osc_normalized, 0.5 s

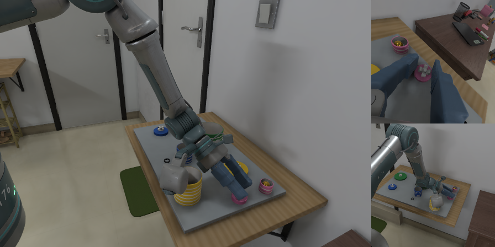R 716 -171 52, 43 -70 -57, -82 -57 9, 34. Camera 404 -504 477, 35 81 -46, 93 -37 4

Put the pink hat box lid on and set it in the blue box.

[0.003, -0.003, -0.003, 0.000, 0.000, 0.000, 0.64]
